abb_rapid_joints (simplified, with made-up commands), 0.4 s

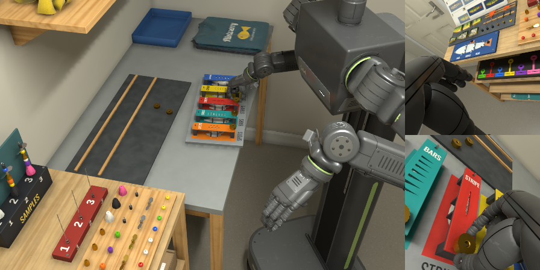R joints -52 9 26 132 5 -52 33, 209 -394 886, 0 -1 -100, 78 -62 0, 15, tips 12 19 104, 13 56 105, 6 38 53, -8 35 48, -18 34 43. L joints 116 104 -101 136 -109 77 -137, 380 390 1194, 0 0 -100, -99 -17 0, 81, tips 13 10 103, 18 -89 104, 3 -90 105, -11 -90 102, -24 -88 86. Torso joints 861. Base. Camera 698 927 1963, -19 -72 -67, -96 27 -2
T_ROB_R: MoveAbsJ [-52.2,8.6,25.6,131.9,5.3,-52.1,33.4], v10, fine, tool0;
T_ROB_R: g_MoveTo 15.3;
T_ROB_R: Set_thumb [12.5,18.9,104.5];
T_ROB_R: Set_index [13.0,55.8,104.7];
T_ROB_R: Set_middle [5.6,37.7,53.1];
T_ROB_R: Set_ring [-8.1,35.2,47.9];
T_ROB_R: Set_little [-18.5,33.8,43.1];
T_ROB_L: MoveAbsJ [116.3,103.9,-101.2,135.9,-109.0,77.0,-137.1], v10, fine, tool0;
T_ROB_L: g_MoveTo 80.6;
T_ROB_L: Set_thumb [12.7,10.4,103.3];
T_ROB_L: Set_index [17.7,-89.0,104.3];
T_ROB_L: Set_middle [3.3,-89.5,105.2];
T_ROB_L: Set_ring [-10.5,-90.1,102.1];
T_ROB_L: Set_little [-23.7,-87.9,85.7];
Set_torso [860.9];
Set_base [0.0,0.0,0.0];

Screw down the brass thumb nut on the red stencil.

T_ROB_R: MoveAbsJ [-65.8,33.5,27.4,124.3,46.5,-31.4,-6.6], v300, fine, tool0;
T_ROB_R: g_MoveTo 21.4;
T_ROB_R: Set_thumb [12.3,14.8,104.4];
T_ROB_R: Set_index [13.0,62.3,104.8];
T_ROB_R: Set_middle [5.6,36.5,59.5];
T_ROB_R: Set_ring [-8.1,34.2,50.9];
T_ROB_R: Set_little [-17.5,32.7,47.1];
T_ROB_L: MoveAbsJ [116.3,104.0,-101.2,135.8,-109.0,76.9,-137.3], v10, fine, tool0;
